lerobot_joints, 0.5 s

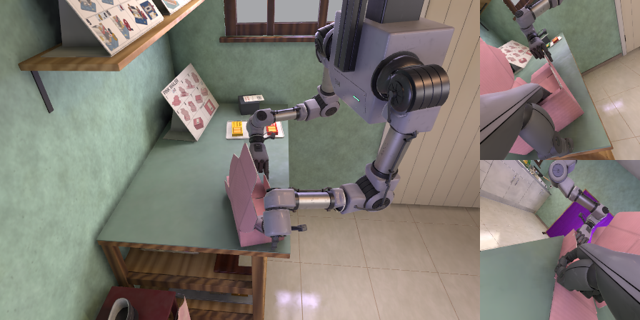R joints -19 23 113 72 -78 -86, 296 -207 822, 13 25 -96, 2 97 26, 0, tips 32 78 94, 26 106 124, 5 40 64, -11 37 59, -27 36 54. L joints -4 -6 106 32 -101 -84, 347 132 817, 0 -2 -100, 1 100 -2, 44, tips 15 -17 124, 23 -77 126, 5 -76 125, -13 -77 122, -34 -77 109. Torso joints 532. Base. Camera 553 811 1653, -13 -80 -58, -98 19 -4
{"right_j1.pos": -18.7, "right_j2.pos": 22.6, "right_j3.pos": 113.4, "right_j4.pos": 72.0, "right_j5.pos": -78.5, "right_j6.pos": -85.8, "right_grip.pos": 0, "right_thumb_x.pos": 32.3, "right_thumb_y.pos": 78.3, "right_thumb_z.pos": 94.5, "right_index_x.pos": 26.0, "right_index_y.pos": 106.0, "right_index_z.pos": 124.2, "right_middle_x.pos": 5.0, "right_middle_y.pos": 40.2, "right_middle_z.pos": 64.0, "right_ring_x.pos": -11.2, "right_ring_y.pos": 37.5, "right_ring_z.pos": 58.7, "right_little_x.pos": -26.8, "right_little_y.pos": 36.2, "right_little_z.pos": 54.4, "left_j1.pos": -3.7, "left_j2.pos": -6.4, "left_j3.pos": 106.2, "left_j4.pos": 32.3, "left_j5.pos": -101.3, "left_j6.pos": -84.3, "left_grip.pos": 46, "left_thumb_x.pos": 15.2, "left_thumb_y.pos": -17.4, "left_thumb_z.pos": 124.3, "left_index_x.pos": 23.2, "left_index_y.pos": -77.1, "left_index_z.pos": 125.6, "left_middle_x.pos": 5.0, "left_middle_y.pos": -76.1, "left_middle_z.pos": 125.3, "left_ring_x.pos": -13.4, "left_ring_y.pos": -76.6, "left_ring_z.pos": 122.0, "left_little_x.pos": -34.3, "left_little_y.pos": -76.8, "left_little_z.pos": 109.0, "t1.pos": 532.1, "forward.pos": 0.0, "left.pos": 0.0, "turn_left.pos": 0.0}

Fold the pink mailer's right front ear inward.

{"right_j1.pos": -2.5, "right_j2.pos": 11.3, "right_j3.pos": 97.8, "right_j4.pos": 68.1, "right_j5.pos": -90.9, "right_j6.pos": -81.8, "right_grip.pos": 0, "right_thumb_x.pos": 32.6, "right_thumb_y.pos": 77.9, "right_thumb_z.pos": 95.1, "right_index_x.pos": 27.0, "right_index_y.pos": 111.3, "right_index_z.pos": 120.0, "right_middle_x.pos": 5.0, "right_middle_y.pos": 40.0, "right_middle_z.pos": 64.2, "right_ring_x.pos": -11.0, "right_ring_y.pos": 37.5, "right_ring_z.pos": 58.6, "right_little_x.pos": -26.5, "right_little_y.pos": 35.9, "right_little_z.pos": 54.8, "left_j1.pos": -4.1, "left_j2.pos": -6.9, "left_j3.pos": 104.9, "left_j4.pos": 29.5, "left_j5.pos": -100.0, "left_j6.pos": -85.6, "left_grip.pos": 43, "left_thumb_x.pos": 15.5, "left_thumb_y.pos": -17.0, "left_thumb_z.pos": 124.1, "left_index_x.pos": 22.2, "left_index_y.pos": -67.7, "left_index_z.pos": 124.9, "left_middle_x.pos": 5.0, "left_middle_y.pos": -79.2, "left_middle_z.pos": 126.3, "left_ring_x.pos": -13.8, "left_ring_y.pos": -76.4, "left_ring_z.pos": 122.0, "left_little_x.pos": -34.3, "left_little_y.pos": -76.9, "left_little_z.pos": 108.9, "t1.pos": 531.1, "forward.pos": 0.0, "left.pos": -0.1, "turn_left.pos": 0.0}
